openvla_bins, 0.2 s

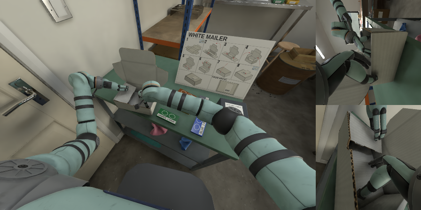R -84 -18 622, 1 56 83, -51 -71 49, 81, tips 13 -11 102, 18 89 104, 3 90 105. L -200 -100 614, 41 -9 91, -90 -19 39, 30, tips 13 -18 104, 18 -62 105, 4 -60 105. Base. Camera 501, -3 -59 -81

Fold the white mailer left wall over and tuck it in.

128 128 128 128 128 128 232 128 128 128 128 128 128 128 128 128 129 131 135 129 116 126 93 128 128 128 128 128 128 128 128 128 128 128 128
